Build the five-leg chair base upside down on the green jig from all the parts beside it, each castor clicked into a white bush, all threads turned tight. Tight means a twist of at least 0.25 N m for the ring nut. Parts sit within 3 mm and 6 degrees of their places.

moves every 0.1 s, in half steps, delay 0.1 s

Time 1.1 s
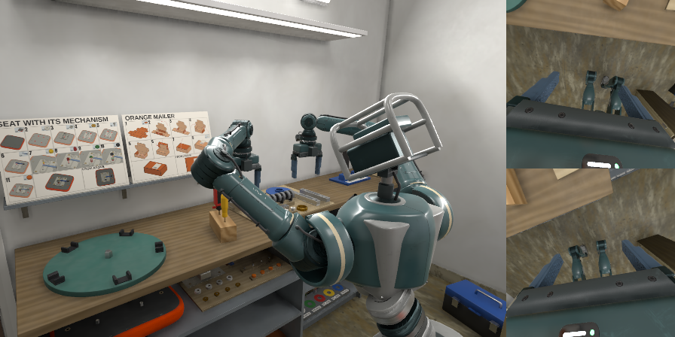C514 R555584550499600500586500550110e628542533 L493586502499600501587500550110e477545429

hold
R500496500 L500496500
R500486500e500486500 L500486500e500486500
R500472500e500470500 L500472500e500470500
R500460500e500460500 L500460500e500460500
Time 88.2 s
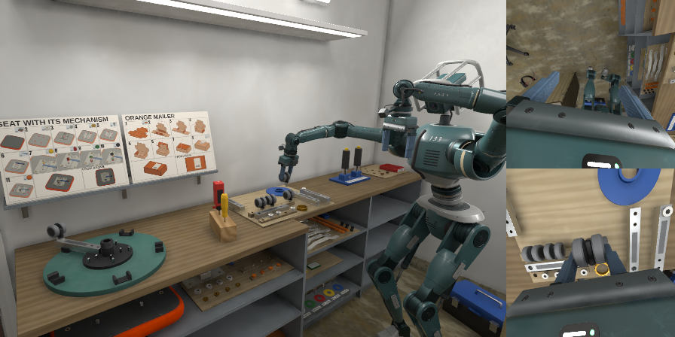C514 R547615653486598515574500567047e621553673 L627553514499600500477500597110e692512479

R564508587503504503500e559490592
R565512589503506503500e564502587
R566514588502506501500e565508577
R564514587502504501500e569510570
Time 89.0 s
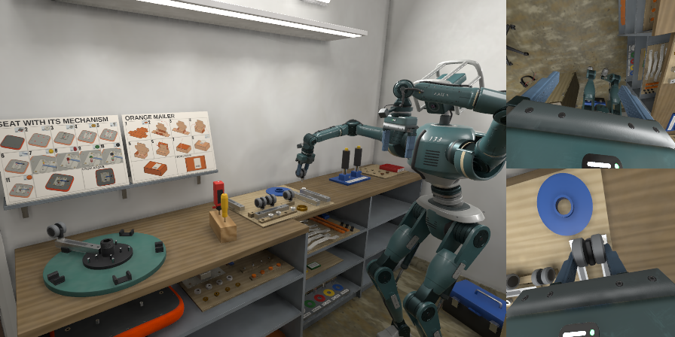C514 R575622691484597520579500562047e650554708 L627553514499600500477500597110e692512479

R515542521
R503532505
hold
hold
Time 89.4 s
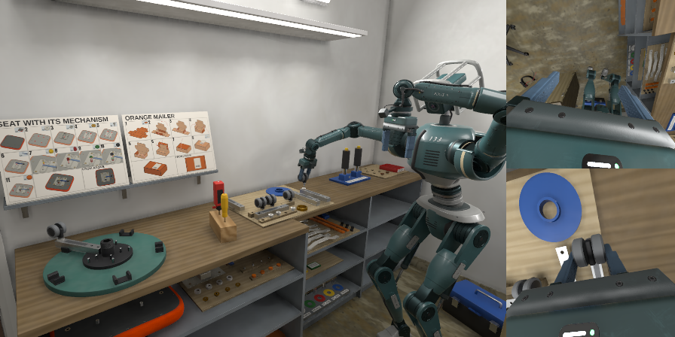C514 R578630695484596521579500561047e654558711 L627553514499600500477500597110e692512479

hold
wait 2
R498506499498502499500
R496512499
R496510499
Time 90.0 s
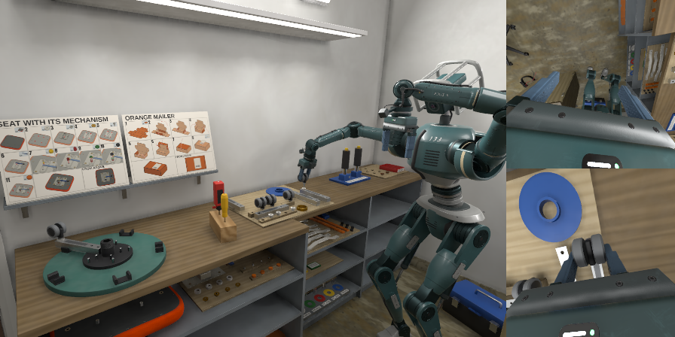C514 R578630695484597520579500561047e654558711 L627553514499600500477500597110e692512479

R498506499
R500506500
R502508501
R500512500
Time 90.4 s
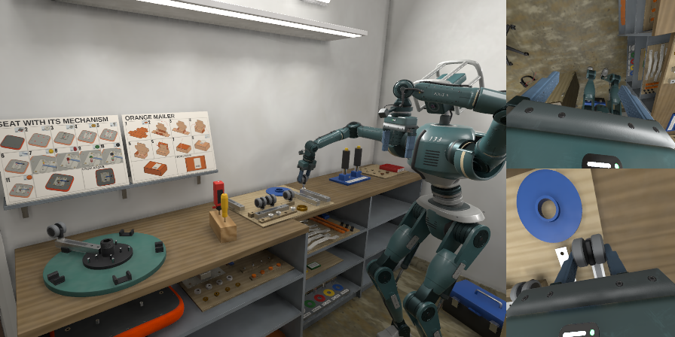C514 R577632695485597520580500560047e653558710 L627553514499600500477500597110e692512479

R500512500
hold
R500502500
hold
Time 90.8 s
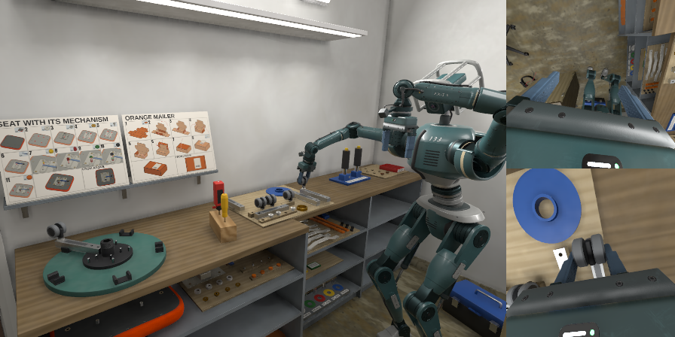C514 R577634695485597520580500560047e653558710 L627553514499600500477500597110e692512479

hold
R500508500
R502516501
R504524501
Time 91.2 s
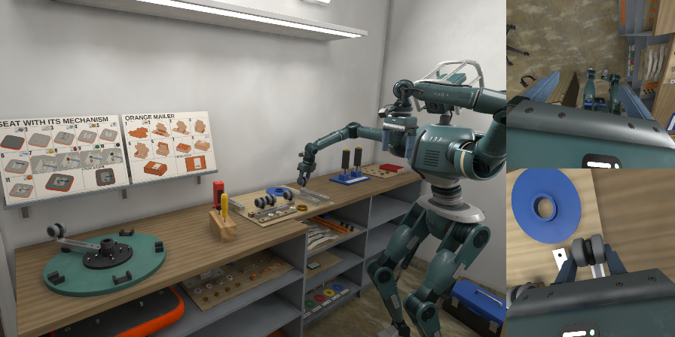C514 R577636695485597520580500560047e652558710 L627553514499600500477500597110e692512479

R504526501
R508530502
R507538504499500496500
hold
